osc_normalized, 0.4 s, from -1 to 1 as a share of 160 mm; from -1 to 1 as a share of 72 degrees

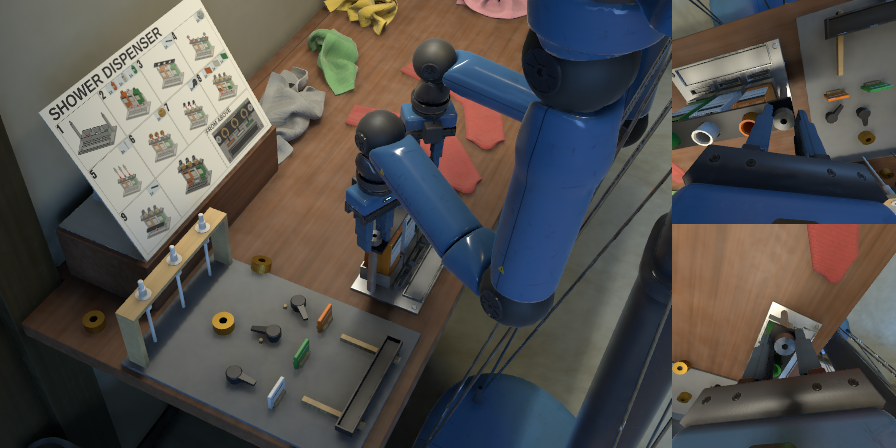R 359 -162 945, -1 0 -100, -81 -59 1, 32. L 356 64 945, 0 0 -100, 40 92 0, 32. Base. Camera -10 925 1910, 32 -63 -71, -89 -46 1

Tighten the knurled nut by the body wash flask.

[-0.002, -0.002, 0.002, 0.004, -0.004, 0.522, 1.00, 0.001, 0.000, 0.002, -0.001, 0.001, 0.322, 1.00, 0.000, 0.000, 0.000]
